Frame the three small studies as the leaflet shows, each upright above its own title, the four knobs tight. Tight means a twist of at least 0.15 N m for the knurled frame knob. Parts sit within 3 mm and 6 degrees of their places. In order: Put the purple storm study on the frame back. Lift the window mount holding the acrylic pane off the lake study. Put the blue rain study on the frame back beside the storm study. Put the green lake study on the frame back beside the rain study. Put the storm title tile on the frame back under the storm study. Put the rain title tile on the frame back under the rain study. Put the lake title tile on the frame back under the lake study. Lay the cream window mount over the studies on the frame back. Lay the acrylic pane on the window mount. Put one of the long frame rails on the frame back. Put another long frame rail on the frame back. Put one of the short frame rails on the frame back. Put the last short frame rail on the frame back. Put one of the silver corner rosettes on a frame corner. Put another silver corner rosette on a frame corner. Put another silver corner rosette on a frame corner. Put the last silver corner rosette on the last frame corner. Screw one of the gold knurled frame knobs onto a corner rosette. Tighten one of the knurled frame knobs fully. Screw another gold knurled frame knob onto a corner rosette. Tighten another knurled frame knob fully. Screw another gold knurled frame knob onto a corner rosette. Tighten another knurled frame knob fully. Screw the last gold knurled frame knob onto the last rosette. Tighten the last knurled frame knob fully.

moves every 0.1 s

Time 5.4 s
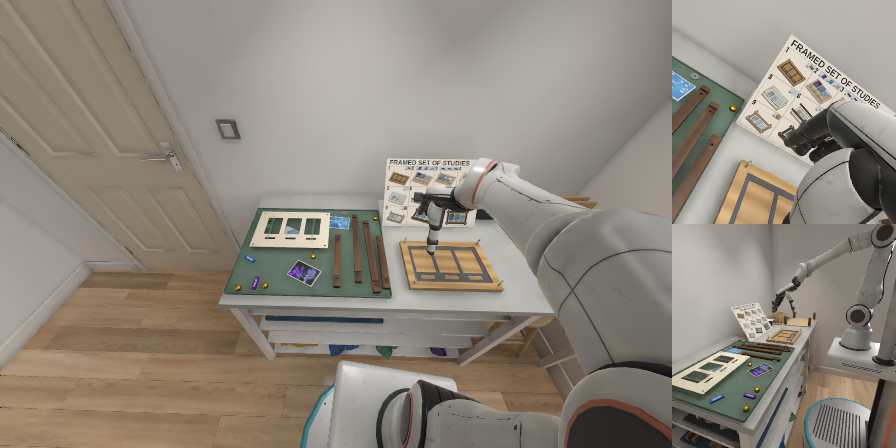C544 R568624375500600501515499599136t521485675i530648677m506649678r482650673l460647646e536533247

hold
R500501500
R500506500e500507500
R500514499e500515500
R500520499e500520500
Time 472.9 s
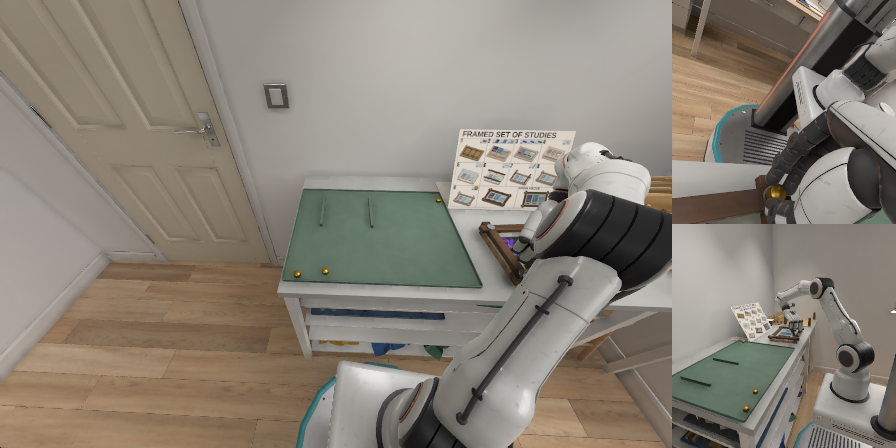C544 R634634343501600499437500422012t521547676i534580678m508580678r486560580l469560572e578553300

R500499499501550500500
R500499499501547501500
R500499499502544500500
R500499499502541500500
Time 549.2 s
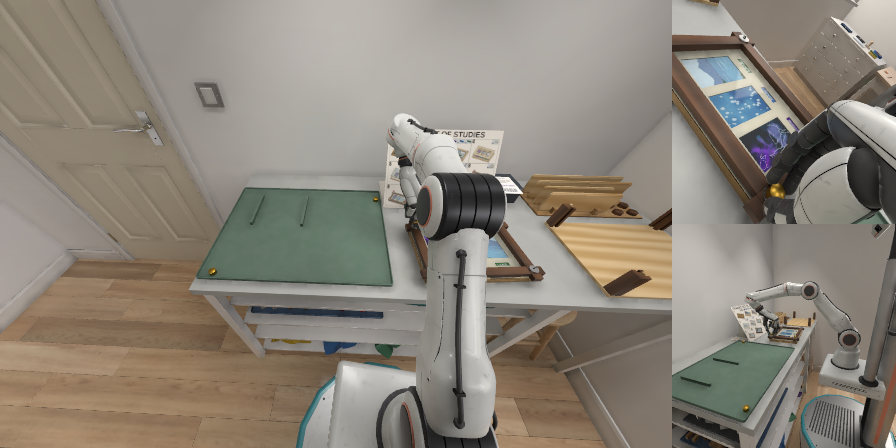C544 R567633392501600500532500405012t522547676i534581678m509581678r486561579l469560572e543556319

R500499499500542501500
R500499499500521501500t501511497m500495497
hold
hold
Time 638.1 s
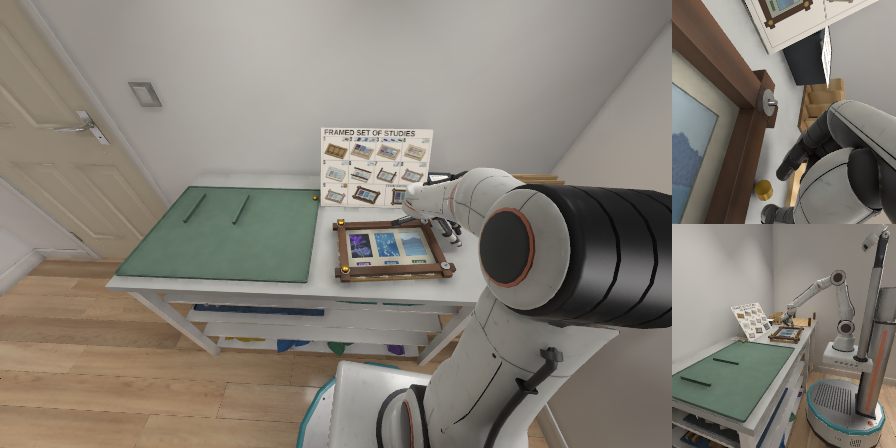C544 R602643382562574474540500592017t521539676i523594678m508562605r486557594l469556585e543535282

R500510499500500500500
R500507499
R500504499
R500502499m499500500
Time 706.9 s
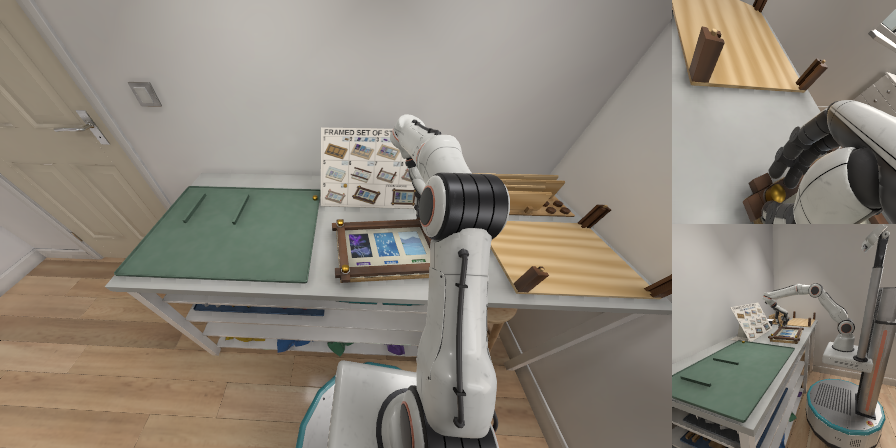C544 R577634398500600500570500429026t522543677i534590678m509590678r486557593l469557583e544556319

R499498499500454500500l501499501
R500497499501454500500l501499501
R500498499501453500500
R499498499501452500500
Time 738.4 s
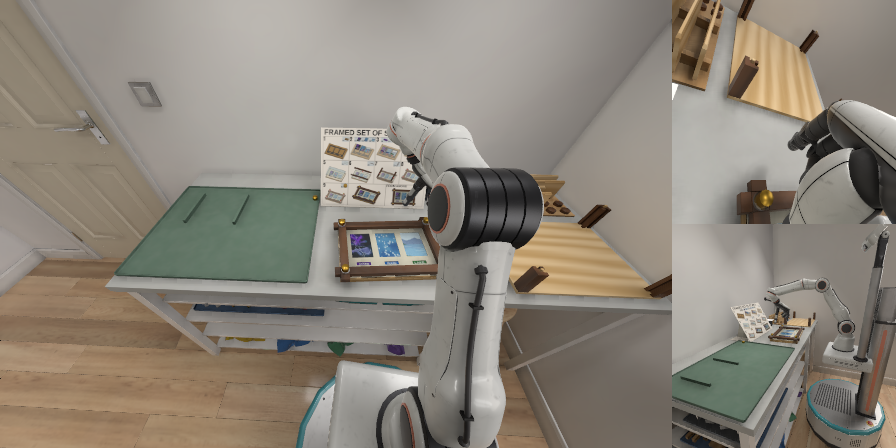C544 R577625397500600500587500451098t522484675i522647677m509562606r486557594l470555584e542547308

hold
R492499499499496500500t499506502i499498501
R483499500498490500500t499512501i499493501
R468499502496482500500t500515501i500489501
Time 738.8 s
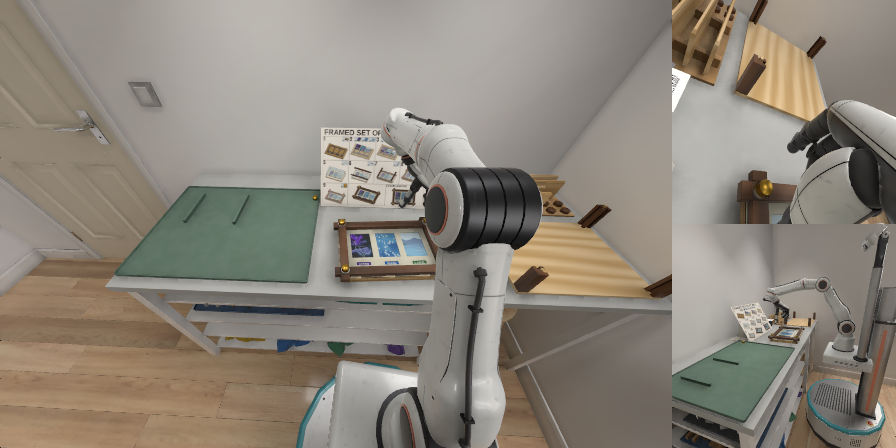C544 R572625398500600497592499460088t521491676i521641678m509562606r486557594l470555584e540546307

R456499504494475500500t500511500i500488500
R444499506493470500500i500488500
R438499507492467500500i500488500
R436499509492465499500t500501498i500487500
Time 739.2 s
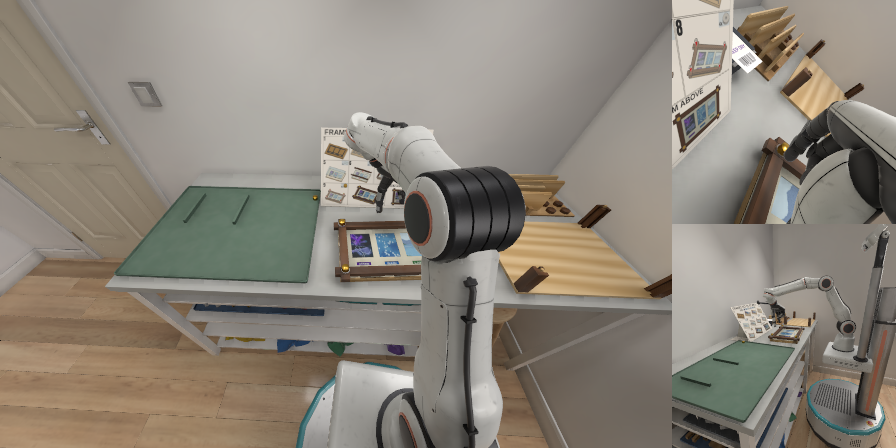C544 R552625400504599488600496499072t521501677i521627678m509562606r486557594l470555584e533544303

R436500511491465497500t500508500i500488500
R437500514491467496500t500512500i500488500
R437500516491467496500t500511500i500488500
R438500519492467495500t500510500i500488500
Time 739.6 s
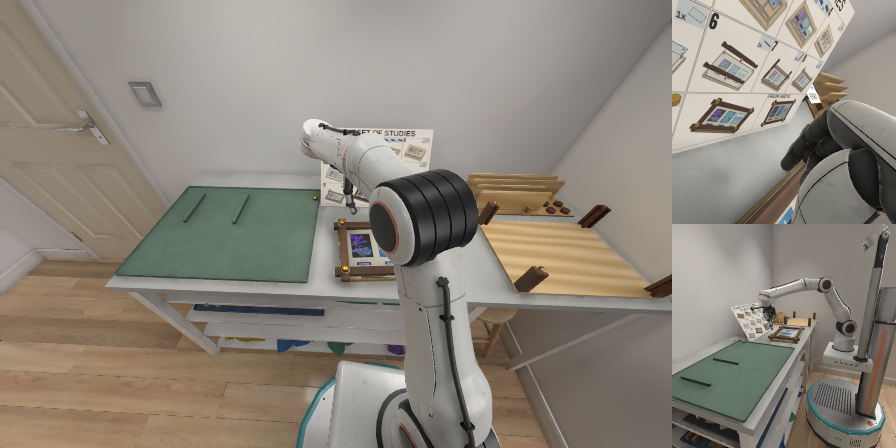C544 R522625406522595478583493555050t521513677i521609678m509562606r486557594l470555584e523547304

R438500521492468495500t500510500i500488500
R439501523492469494500t500511500i500488500
R440501525493470493500t500511500i500495500
R442501527494471492500t500511500i500495500
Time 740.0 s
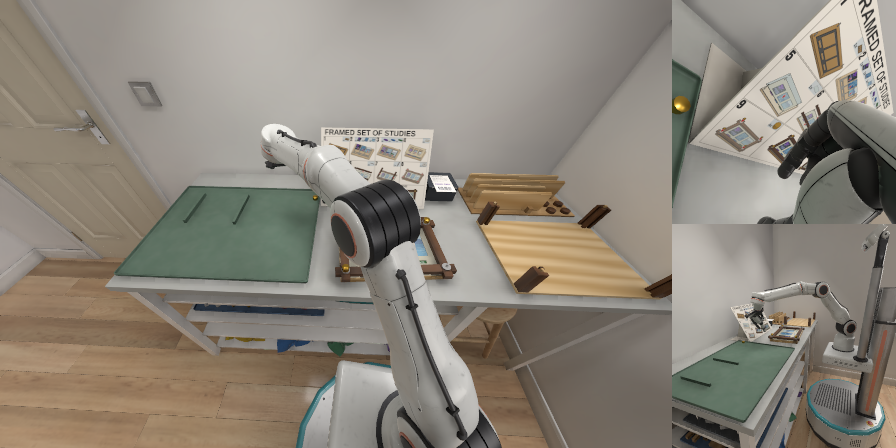C544 R497625417543588481550495587031t521527677i522598678m509562606r486557594l470555584e511555310

R442501529494471491500t500511500
R445502529495472491500t500502500i499499500
R449503529496474491500t501509498i501488497m500500498r500501498l500500499
R459507528498480493500t500502500i499498500m500501500r500501500l500500501
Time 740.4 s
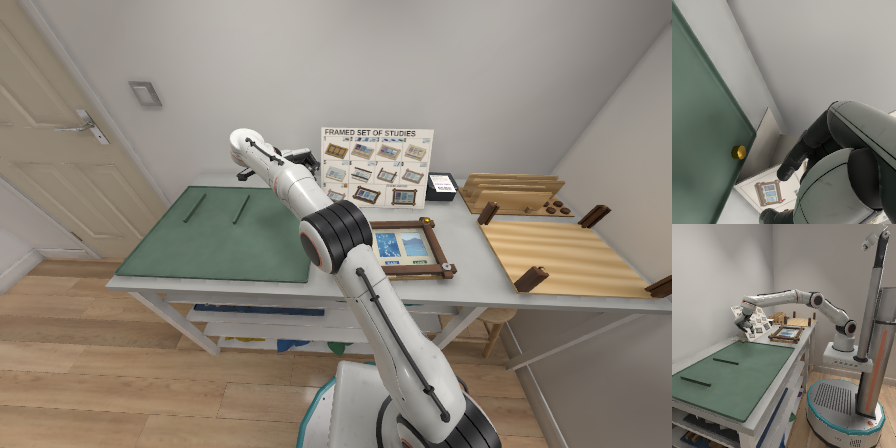C544 R474626431561579493512499599018t522536676i522590677m509562604r486557593l470555584e498570317

R468511528499485495500t500504500m500500501
R480513524500491498500t499500501i499502501m500500501
R491512518501497500500t501513497i502488496m500500497r500500497l501501498
R497510514t500502500i500501500m500501500r499500500l501500500
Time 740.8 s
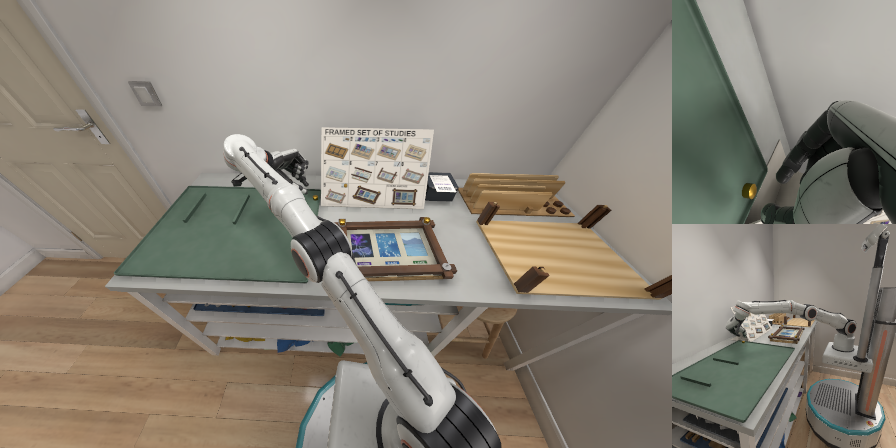C544 R466631440565576499501501600009t522543675i523586676m509562603r486558592l470556584e491589324

R499507509m499500501e493546513
R500503503e495537509
R501500500i500502500e497520504
hold
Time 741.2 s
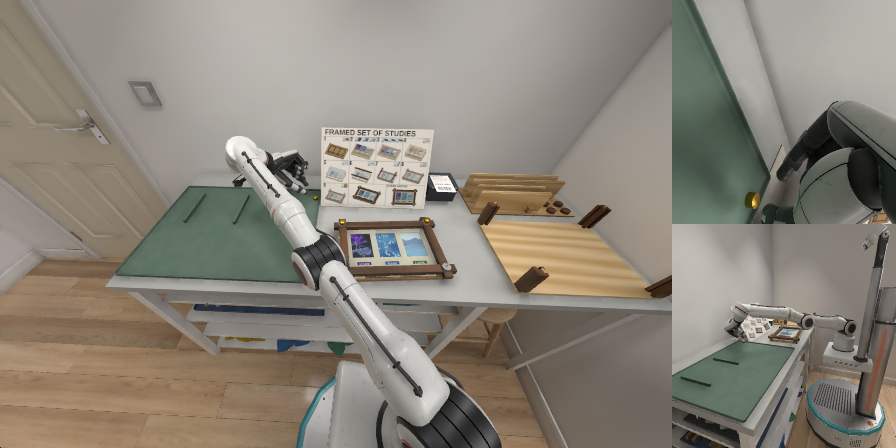C544 R466633442564577499501500600016t521540676i522593678m508562605r485557594l470555585e488604328

R502499498500500500500
Ri500501500
hold
Rm499500500
Ri500501500
R501496499500499500500e503481496
R502493498500497500500i500501500m499500500e507456492
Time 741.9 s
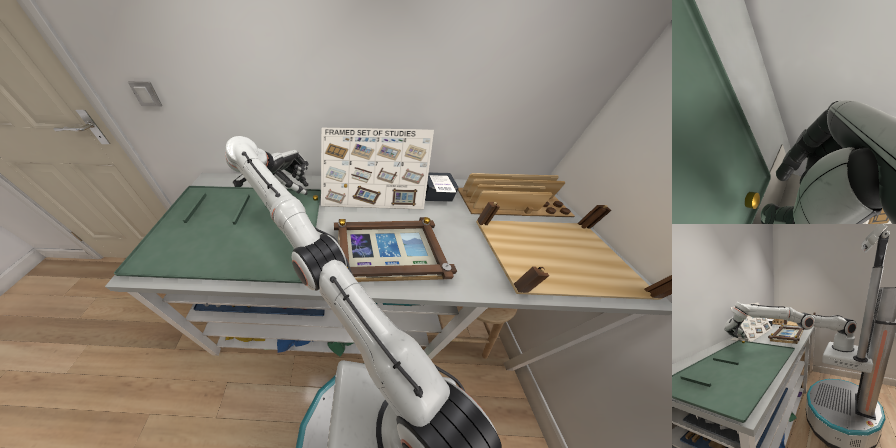C544 R466633442564577499501500600017t521539677i523593678m507562606r485557594l470555585e489601327

R503490496500496500500
R502491495501496501500m499500500
R501492496501496501500i501501500
R502494497500497501500
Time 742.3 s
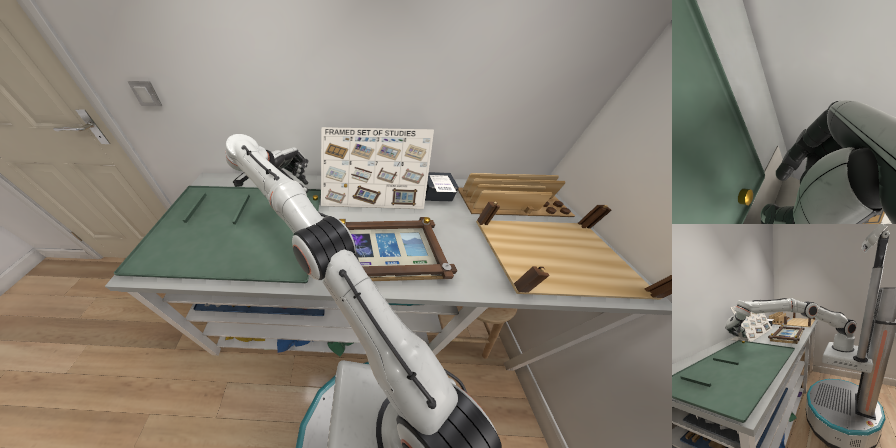C544 R467630441565576503496500600017t521539677i524593678m507562606r485557594l470555585e492584323

Ri501501500m499500500
hold
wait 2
Rm499500500
R501498499
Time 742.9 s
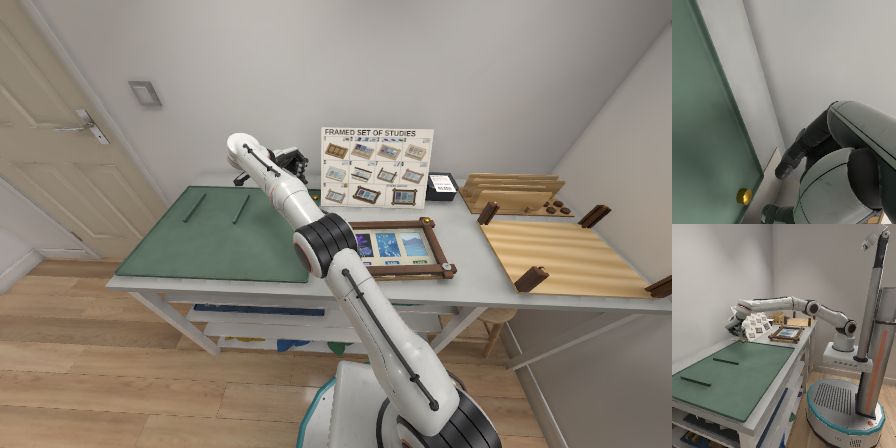C544 R467629441564577504494500600017t521539677i525594678m506562606r485557594l470555585e493582322

hold
Ri500500501m499500500
Ri501500500
Rm498500500
hold
R501500500500501500500i500501500
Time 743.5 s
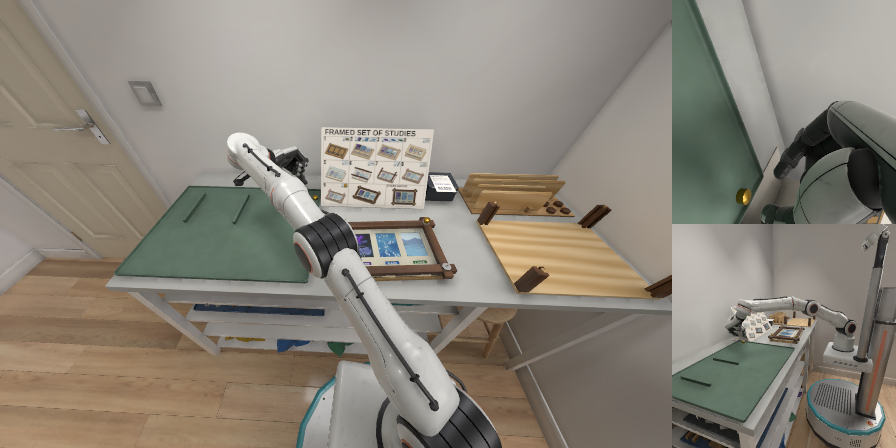C544 R467629441564577504494500600017t521539677i527593678m504562606r485557594l470555585e493582322

R500505502500503500500
R499509505501504499500i500501500m499500500
R499511504501505499500i500501500m498500500
R500507500i501501500
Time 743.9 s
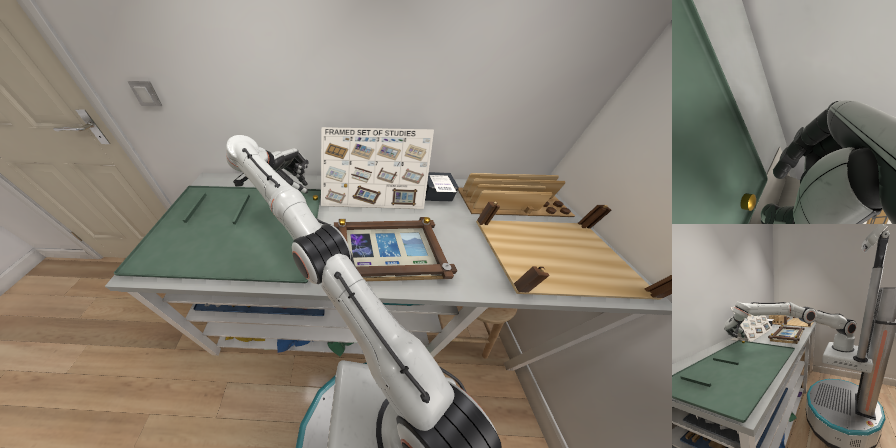C544 R466632443564577501499499600017t521539677i528594678m503562606r485557594l470555585e490597327

Re497518504
R502498498m498500500
Rr501500500
R502500498
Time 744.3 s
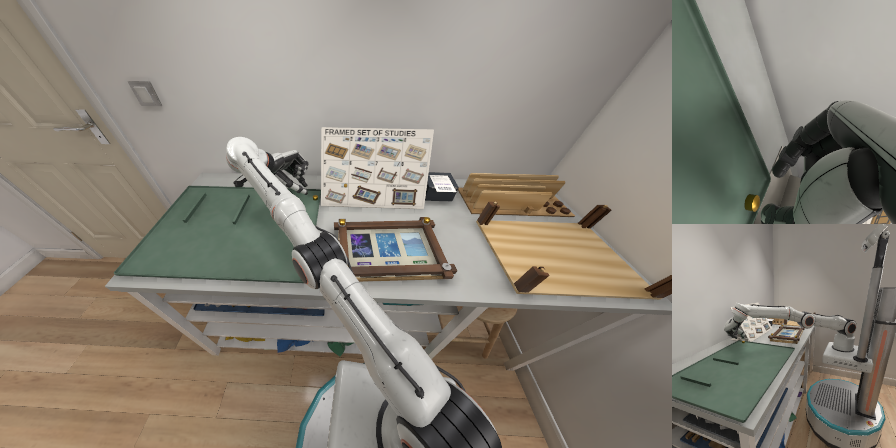C544 R466634443564576500500500600017t521539677i530594678m502562605r486557594l470555585e489602328

Rm499500500
Ri500499500
Rt500502500i500504500
Rt500505500i499502500r499500500
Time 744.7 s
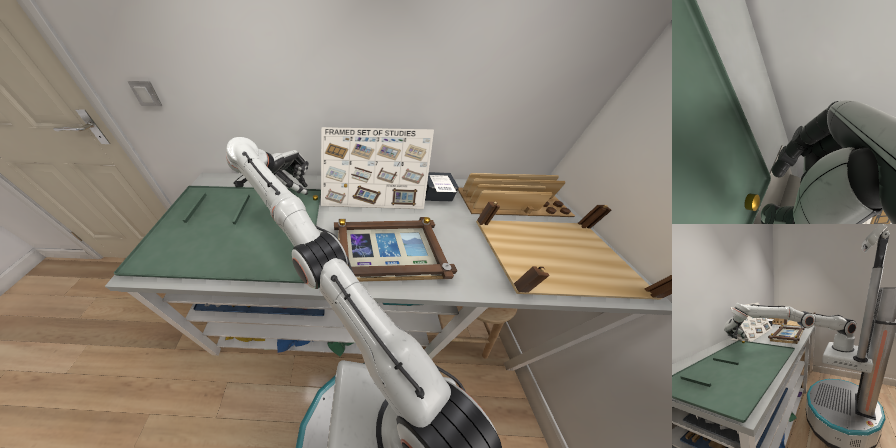C544 R466634443565576500500500600017t521540677i530595678m502562606r486558594l470555585e489601328

hold
Rt500504500i499501500
Rt500504500
hold
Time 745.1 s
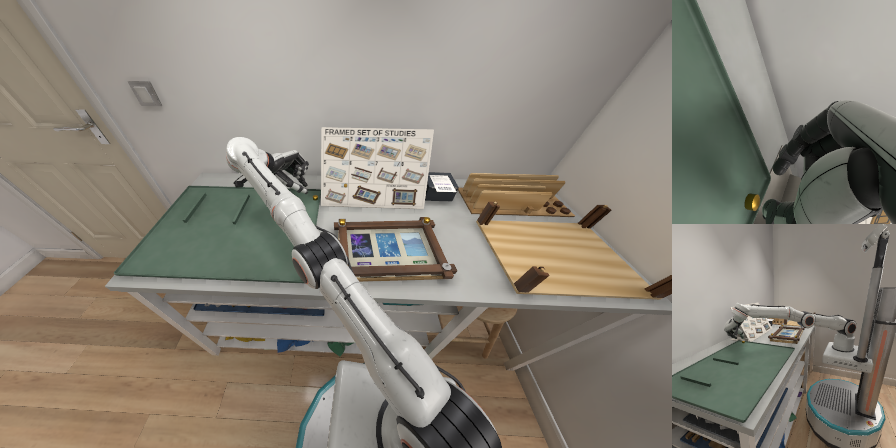C544 R466634443565576500500500600013t522545677i530598678m501562605r485557594l470555585e489601328

Rt500504500i499506500
Rt500503500
Rt499503500i499505500
Rt499503500i499505500
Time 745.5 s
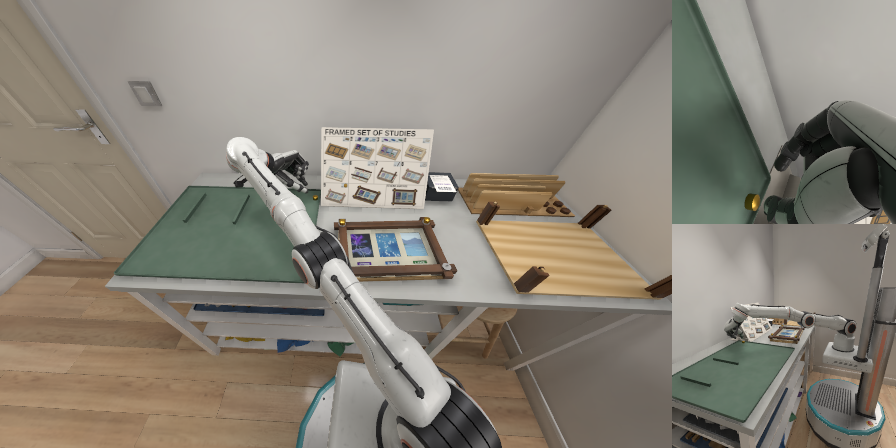C544 R466634443565576500500500600012t522549677i530605678m501562605r485557594l470555585e489601328

Rt499503500i499504500
Rt500503500i499504500
Rt500503500i499504500
Rt500503500
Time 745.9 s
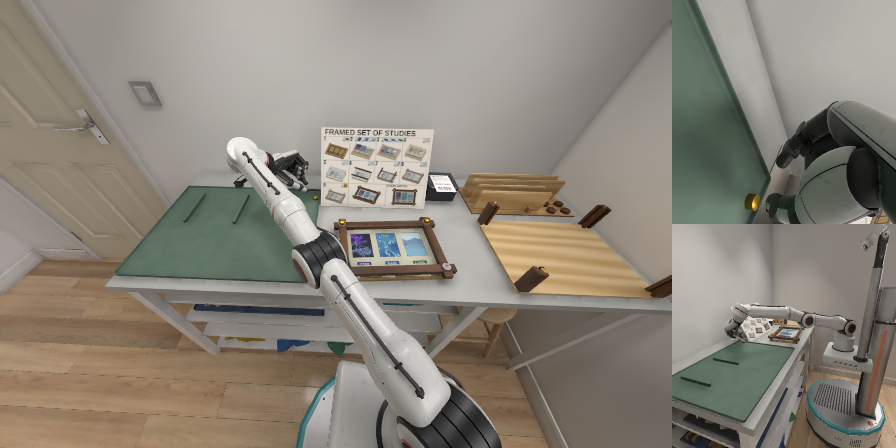C544 R466634443565576500500500600011t521553677i529610678m501562605r485557594l470555585e489601328

Rt500503500i499503500r499500500
Rt500503500i499503500
Rt500503500
Rt500503500m501500500
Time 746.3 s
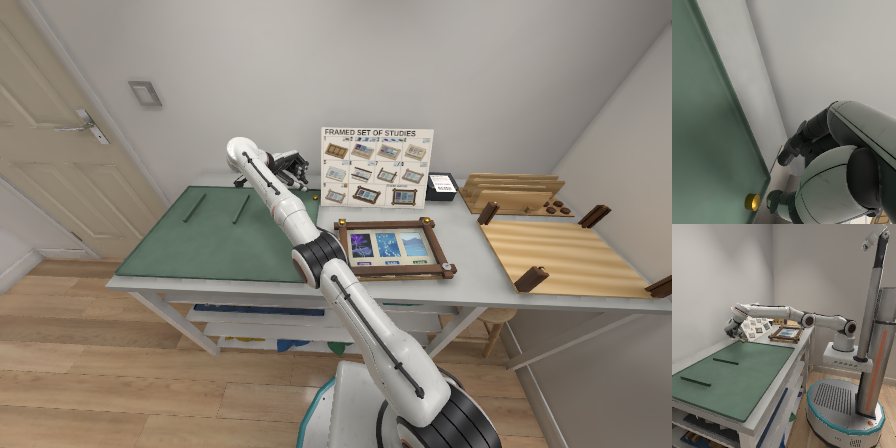C544 R466634443565576500500500600010t521557677i528614678m501562605r484557594l470555585e489601328

Rt500503500i500501500
Rt500501499i500497500r500500499l501500499
Rt502512495i501485499m500500497r500500497l501501497
Rt500501500i498498500m499500500r500499500l501500500
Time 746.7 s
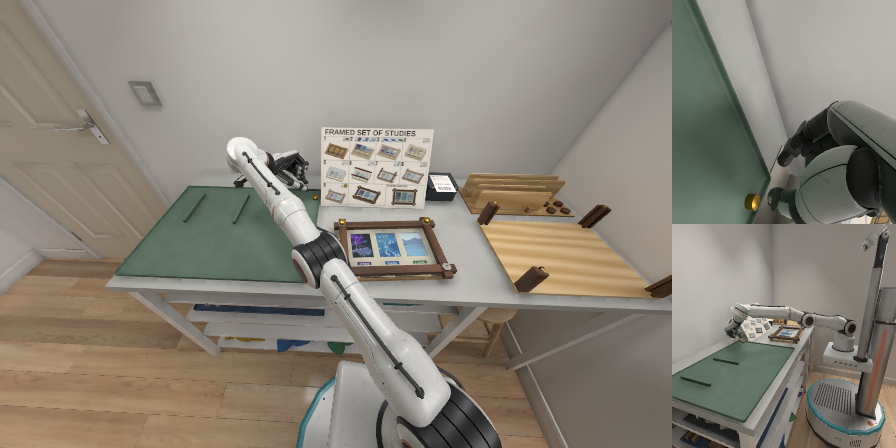C544 R466634443565576500500500600002t522562675i529610678m502562604r485557593l470556584e489601328

Rt499497502i497498500r500500501
Ri497500500
Rt499498501i498498500
Ri499498500m500501501
Rt500501500
Ri498497500
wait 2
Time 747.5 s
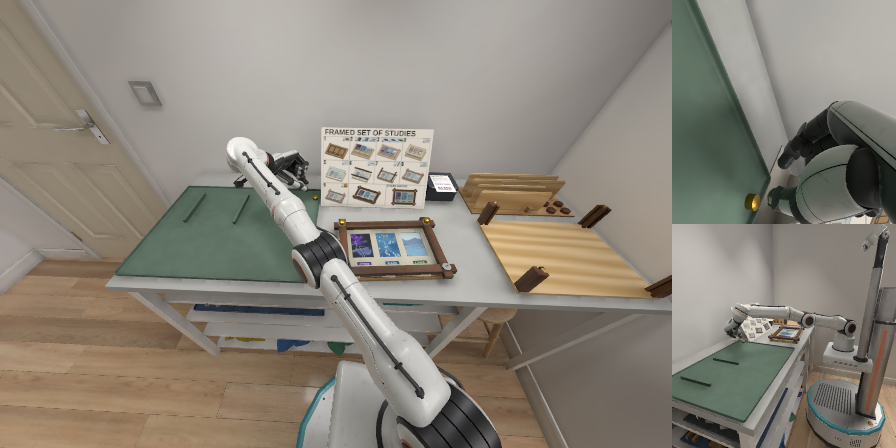C544 R466634443565576500500500600004t521560677i527610678m501561605r485557594l470555585e489601328

hold
Rt501501499i499501499
Rt502515494i500485498m500501498r500500498l501500498
Rt500499500i498500500m500501501r501500500l501500500
Ri498498500
Rt499492503i498499501r500500501
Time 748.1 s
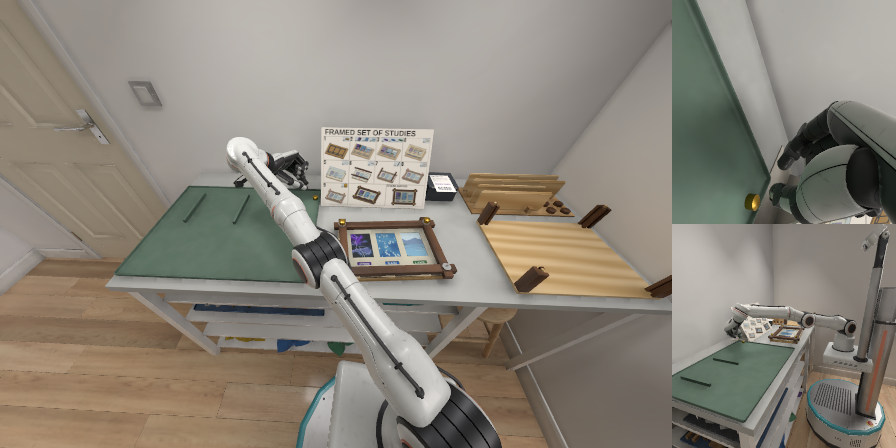C544 R466634443565576500500500600001t522562676i526609678m501561604r485557593l470555584e489601328

Ri499497500
Ri498497500
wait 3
Rt501509497i499491499m500501500r500500499l500500499
Rt503524490i501476496m500501497r500500496l501500497
Rt500498500i498501500m500501502r500500501l501500500
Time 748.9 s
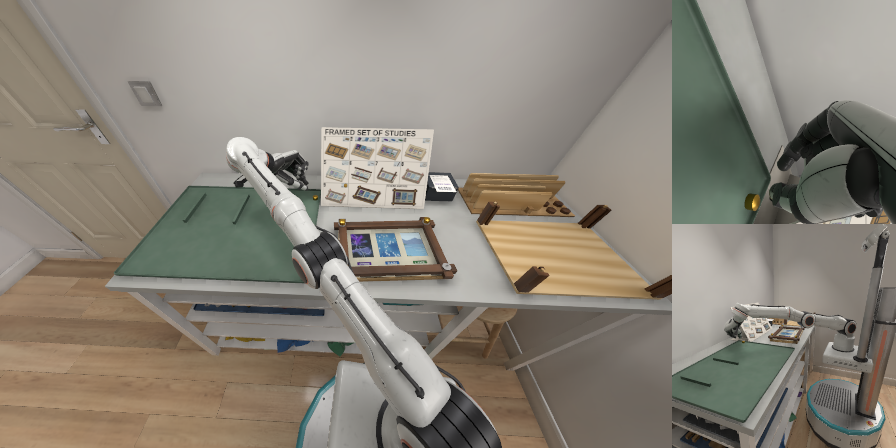C544 R466634443565576500500500600000t522570673i527603677m501561602r485557592l469555583e489601328

Ri498501500r500500502l501500501
Ri497501501
Ri498498500
hold
Ri498497500
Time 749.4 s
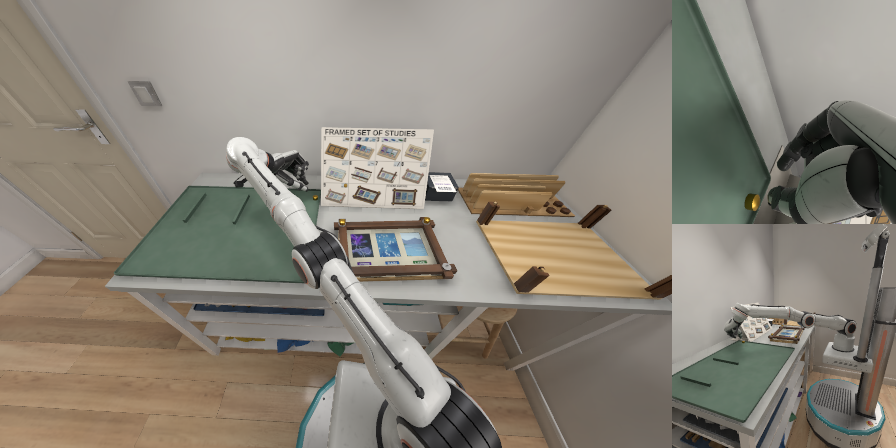C544 R466634443565576500500500600003t522560676i526608679m502561604r485557594l470555584e489601328

Ri498497500
Rt500497501
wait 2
Rt500499500i498501500
Rt502515494i500486497m500501499r500501498l500501498
Rt503529487i501471493m500500497r500500496l501500496
Rt504536482i503461489m500499495r500500496l501501496
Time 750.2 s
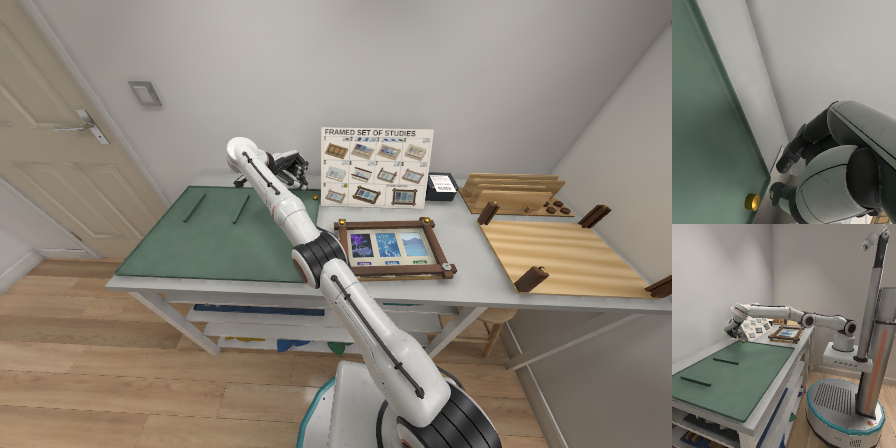C544 R466634443565576500500500600000t523572671i527597676m502560601r485557591l469556582e489601328

Rt503524488i502471491m500499495r500500496l502501496
Rt498481508i496509503m500502506r500500504l500500504
Ri494509503r500500505
hold
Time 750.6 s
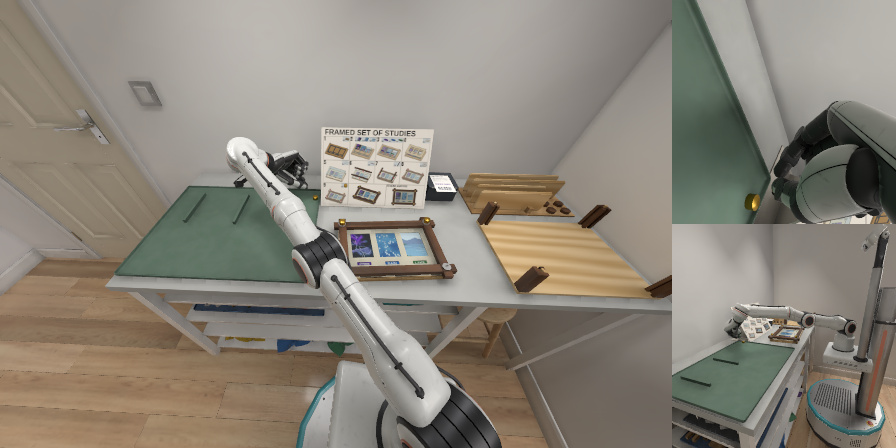C544 R466634443565576500500500600000t522566674i527598678m502560603r485557593l469556584e489601328

Rl501500501
Ri498499500
hold
Rm499502502r501500500
hold
Ri498501500
Rt501515494i500486496m499501499r500500497l501500498
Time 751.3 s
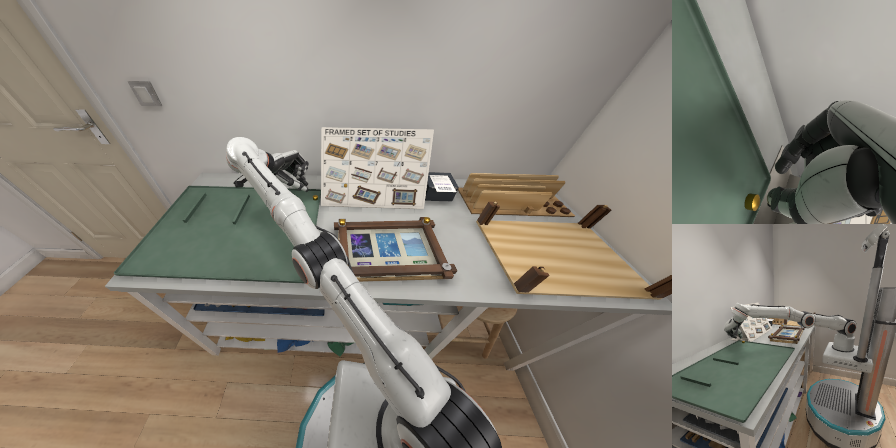C544 R466634443565576500500500600001t521559677i528602679m502561604r486557594l470556585e489601328

Rt499500500i498500500m499501502r499500500l501500500
Rt500497501i498500500
Rr500500501l500500501
hold
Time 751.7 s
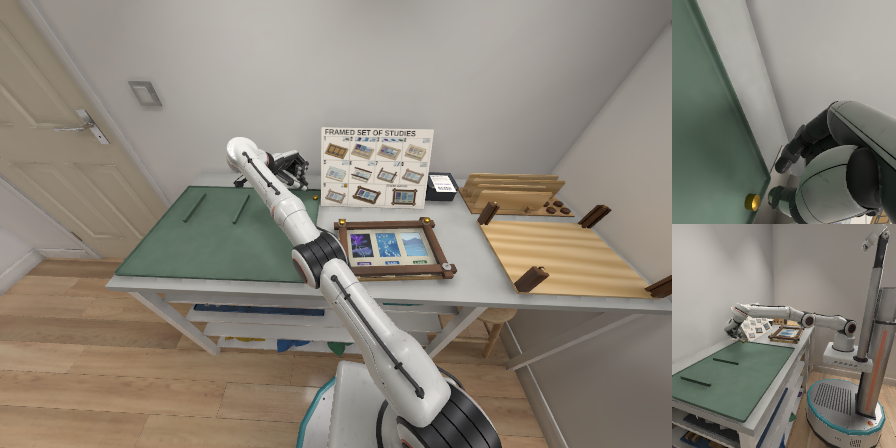C544 R466634443565576500500500600001t522560676i528602679m502561604r486557594l470556585e489601328

Ri498499500
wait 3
Rt501510496i500491498m499501500r500500498l501500499
Rt503524489i502476493m499501497r500500496l501500496
Rt504535482i504464487m500499495r500500496
Rt503525487i502472490m500499495r500500496l501501496
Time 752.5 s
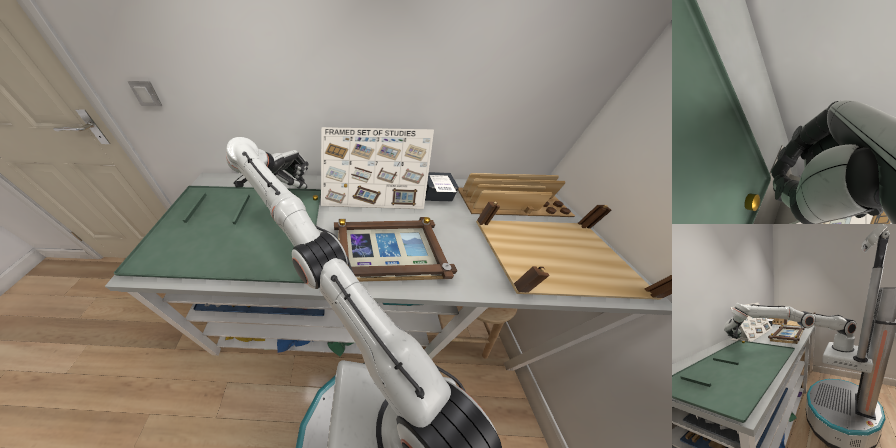C544 R466634443565576500500500600000t524576669i533588675m501560601r486557591l470556582e489601328

Rt502516492i499483494m500499495r500500496l501501496
Rt502502499i494498500m500500495r499501496
Rt503496502i495506503r499501496l500501497
Rt501476509i494522506m499501508r500500507l500499507
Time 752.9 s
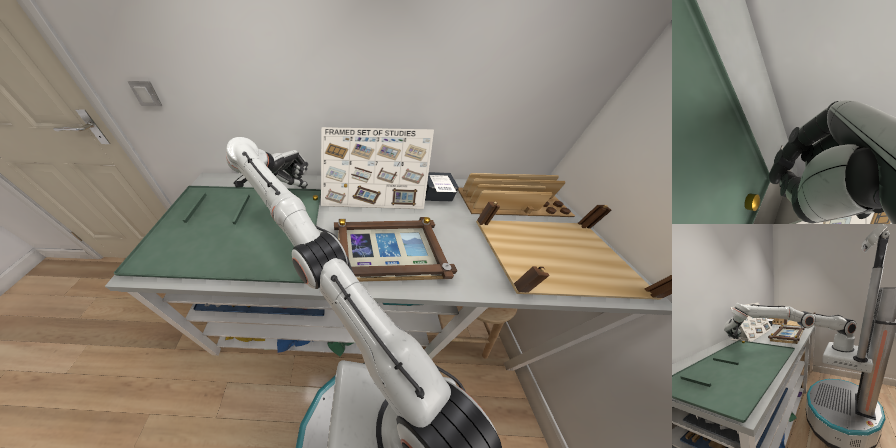C544 R466634443565576500500500600000t518581667i532582674m502561596r485558586l470557577e489601328

Rt502477509i496516505
Ri497511504m500501508
Ri498502501r500500501l501500501
Rt500499501i498499500
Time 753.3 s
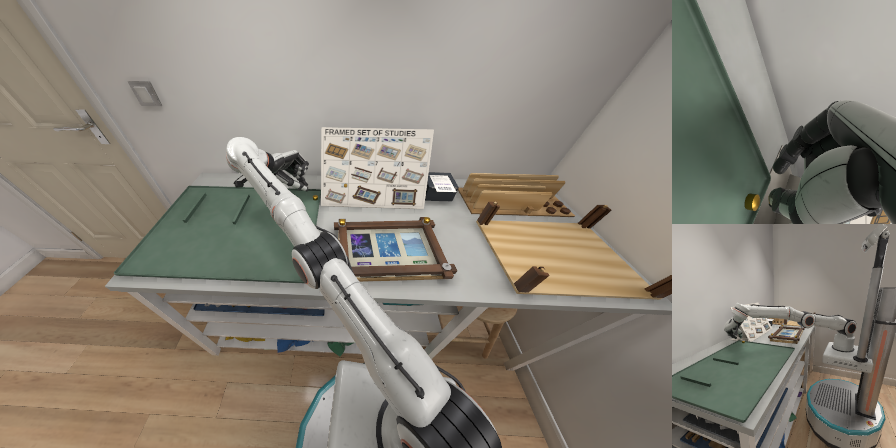C544 R466634443565576500500500600000t520559675i530601680m501561604r485557594l469556585e489601328

Ri499497500
Rt501496501
Rt501496500
Ri499495499
Rt500498500
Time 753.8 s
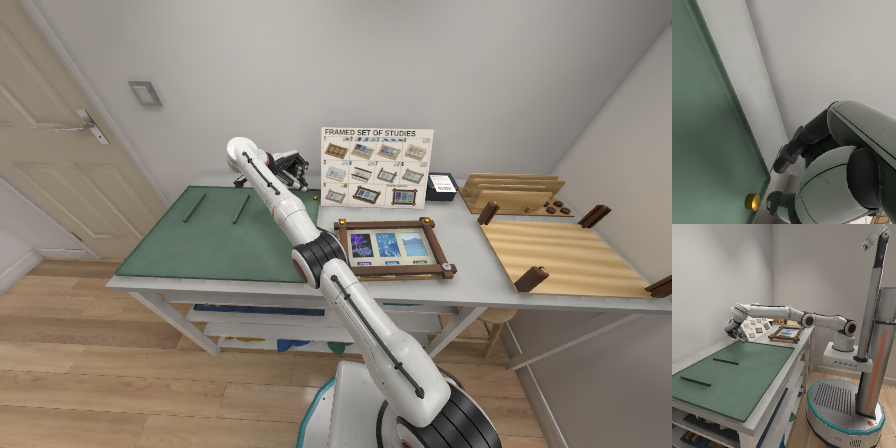C544 R466634443565576500500500600004t521554676i530600680m502561604r485557594l470556585e489601328

Rt500497500
Ri498498500
Rt500498500
Rt501498500i499498500
Rt501498501m499501502
Rt500498500
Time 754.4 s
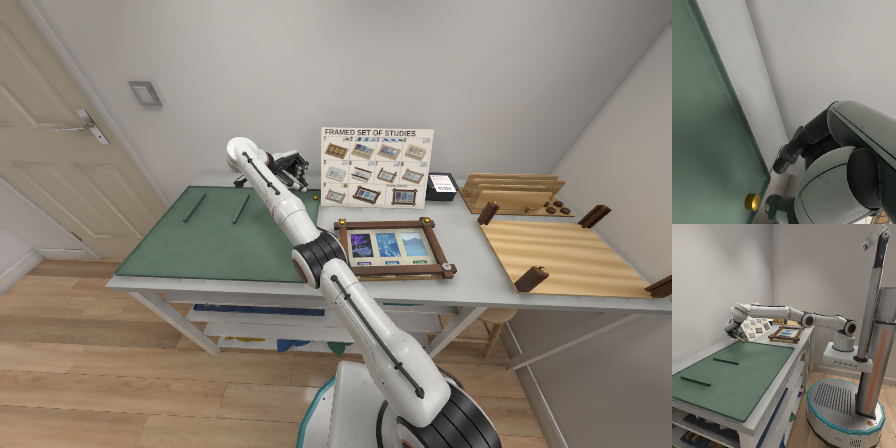C544 R466634443565576500500500600009t521550677i530601680m501561604r485557594l470556585e489601328

Rt500498500
Rr499500500
hold
Rt500498500
Rt501508498i500493498m500501500r500500499l501500499
Rt503523492i502478493m500501497r500500496l501500496
Rt503528490i503472491m499500497r500500497l501500497
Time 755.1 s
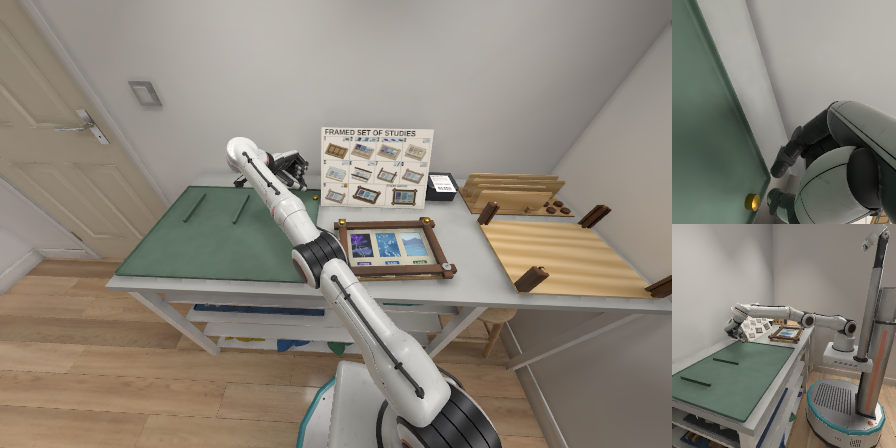C544 R466634443565576500500500600000t523564672i532585675m501561602r485557592l469556582e489601328

Rt501511495i501484495m499500499
Rt498485504i498505503m499500502r500500501l501500502
Rt498472506i496515505r500500503
Rt498474506i497516505m500500502r499500502l501500502
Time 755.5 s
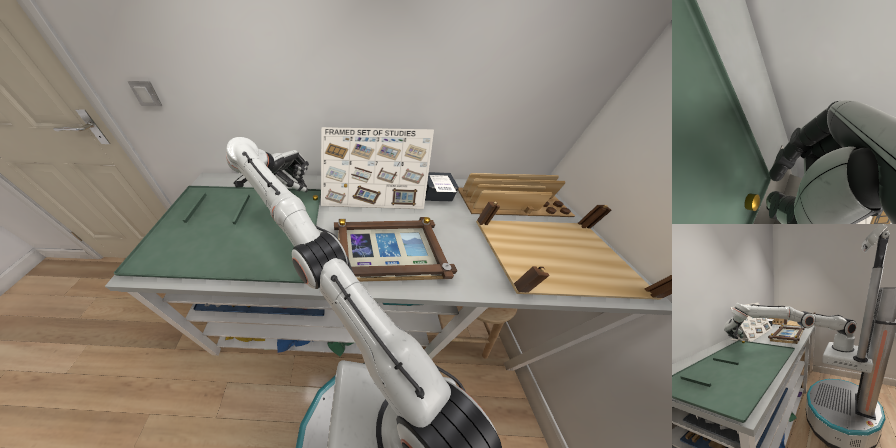C544 R466634443565576500500500600007t522548675i532591678m501561603r484557593l469556584e489601328

Rm500500502
Rt500495501m500501502
hold
R503500499501501501500e502489498
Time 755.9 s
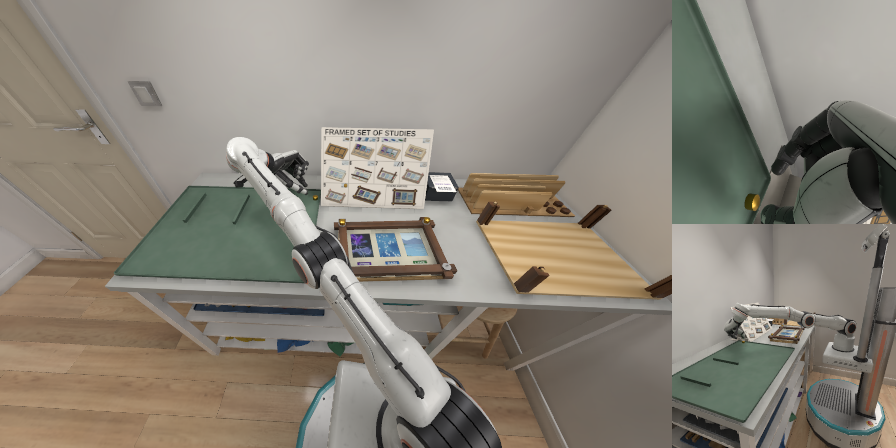C544 R466634443565576500500500600019t521539677i532598680m501561604r484557594l469556584e489601328

R505502499503502501500m499501501e504474496
R509503498506504501500
R511506497508505501500
R513509496509505501500
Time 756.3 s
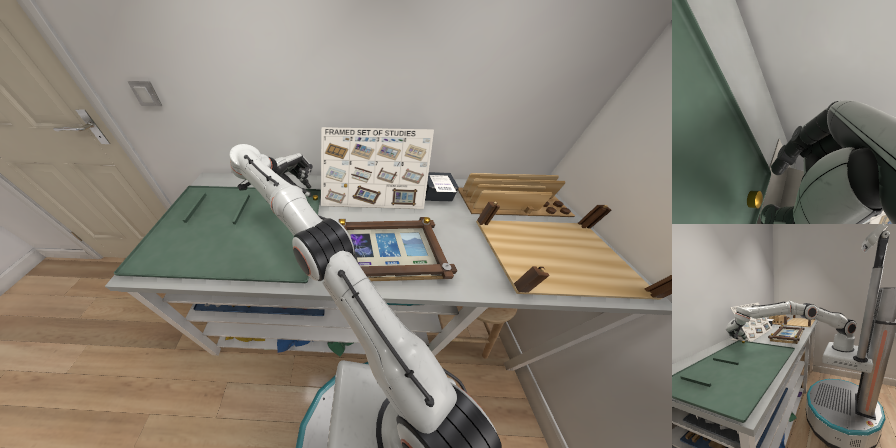C544 R470637443564577503507491599019t521539677i532598680m501561604r484557594l469556584e492588324

R514511496510505501500
R514511497509504501500
R512511498506503501500
R508509498
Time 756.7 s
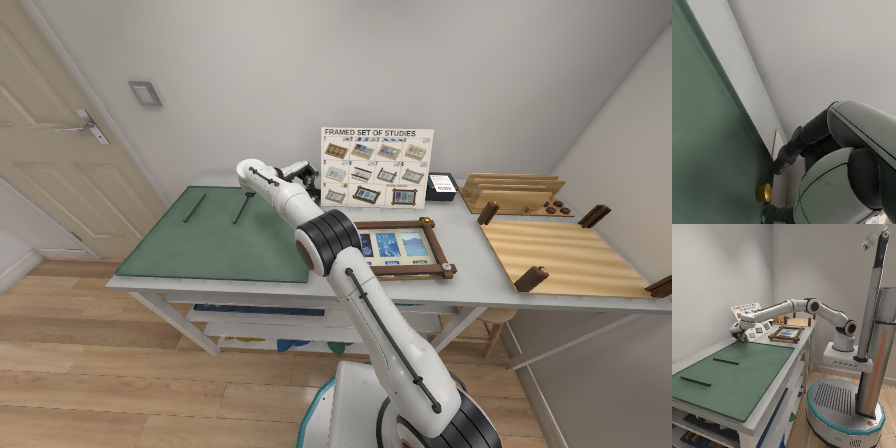C544 R475642442563577508513480597019t521539677i532598680m501561604r484557594l469556584e494579321

R505507499501501500500
R503505499
R503504499
hold
Rt502499500
